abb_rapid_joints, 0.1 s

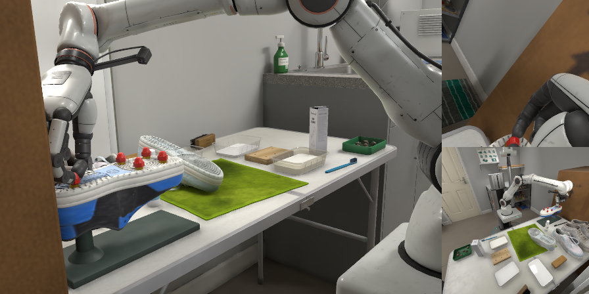R joints -31 35 66 12 103 -131, 504 453 857, -8 9 -99, -56 82 12, 1, tips 24 49 155, 26 81 157, 9 62 98, -14 57 87, -30 57 79. Torso joints 282. Base. Camera -112 767 1072, 66 -71 -24, -74 -67 -3
MoveAbsJ [-30.9,35.1,65.5,11.6,102.8,-131.4], vmax, fine, tool0;
g_MoveTo 1.4;
Set_thumb [24.1,48.7,154.5];
Set_index [25.9,81.2,156.6];
Set_middle [9.2,61.5,97.7];
Set_ring [-13.9,57.5,87.5];
Set_little [-30.5,57.0,78.5];
Set_torso [282.2];
Set_base [0.0,0.0,0.0];

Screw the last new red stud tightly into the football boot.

MoveAbsJ [-30.5,24.7,81.4,23.1,80.2,-112.9], vmax, fine, tool0;
g_MoveTo 0.0;
Set_thumb [25.1,54.7,152.5];
Set_index [26.9,75.2,153.6];
Set_middle [9.1,62.5,95.1];
Set_ring [-13.9,58.5,84.5];
Set_little [-29.9,57.0,77.4];
